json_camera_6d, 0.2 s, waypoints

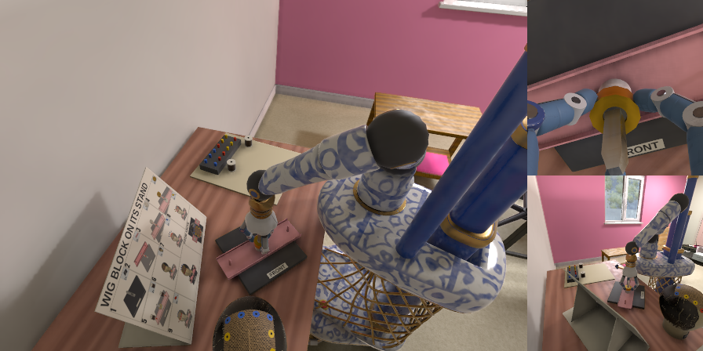R -9 199 876, -2 70 71, 96 21 -18, 35, tips 0 -25 147, 22 13 146, -22 13 146. Base. Camera 823, 2 -70 -71
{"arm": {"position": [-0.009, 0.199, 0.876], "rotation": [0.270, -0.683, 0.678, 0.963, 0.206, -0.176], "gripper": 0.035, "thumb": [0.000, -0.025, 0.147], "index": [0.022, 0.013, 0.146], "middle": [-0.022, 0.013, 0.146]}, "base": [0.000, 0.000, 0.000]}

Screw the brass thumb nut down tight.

{"arm": {"position": [-0.009, 0.198, 0.875], "rotation": [0.262, -0.684, 0.680, 0.965, 0.199, -0.172], "gripper": 0.050, "thumb": [0.000, -0.036, 0.147], "index": [0.030, 0.018, 0.147], "middle": [-0.031, 0.018, 0.146]}, "base": [0.001, -0.001, 0.000]}
